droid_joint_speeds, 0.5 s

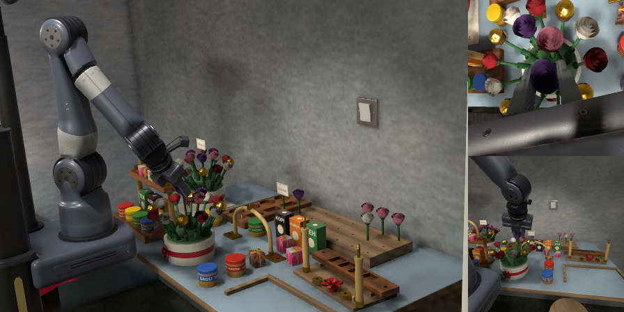R joints 58 6 132 54 49 77, 299 -128 1049, 58 23 -79, 14 -97 -18, 27. Torso joints 575. Base. Camera -514 -1550 1557, 56 79 -25, 81 -59 -7

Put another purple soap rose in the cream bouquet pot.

[-0.06, 0.06, 0.03, 0.06, -0.10, -0.05, 0.79, 0.000, 0.000, 0.000, 0.000]
